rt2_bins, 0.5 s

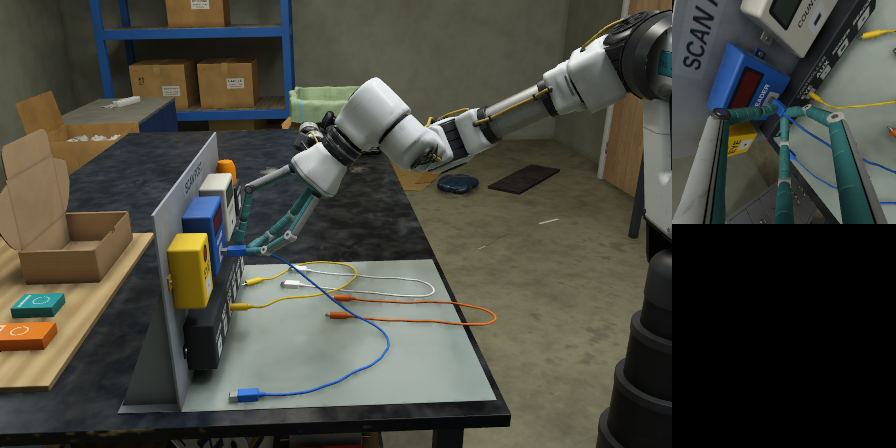R 673 -8 178, 68 9 -72, -72 -11 -69, 12, tips 0 -18 199, 7 6 200, -8 6 200. Camera 453 831 541, 9 -93 -36, -100 -9 -2

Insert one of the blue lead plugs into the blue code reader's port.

0 134 129 129 126 128 128 255 128 128 128 128 128 128 128 128 128
